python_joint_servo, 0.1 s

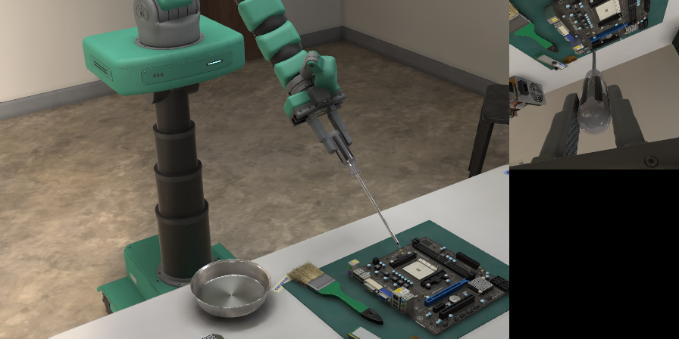R joints -10 15 14 26 5 -7 -17, 752 17 235, 77 5 -64, 6 99 15, 27. Torso joints 393. Camera 1759 -755 846, -77 44 -46, 52 85 -4
arm.servo_j([-0.167, 0.260, 0.239, 0.462, 0.087, -0.130, -0.300])
arm.gripper.move(0.027)
torso.move(0.393)

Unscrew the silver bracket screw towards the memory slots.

arm.servo_j([-0.115, 0.258, 0.097, 0.427, 0.340, -0.039, -0.235])
arm.gripper.move(0.000)
